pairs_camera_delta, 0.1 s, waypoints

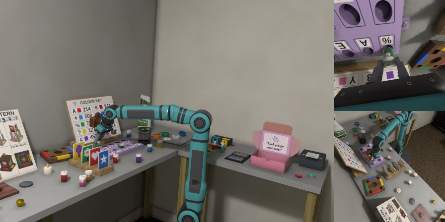R -442 187 1922, -48 80 36, -43 14 -89, 34. Camera 1609, 7 -98 -19

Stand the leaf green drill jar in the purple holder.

position x=+0 y=+3 z=+0 rotation rx=+0.2 ry=-0.3 rz=+0.0 grip=-5
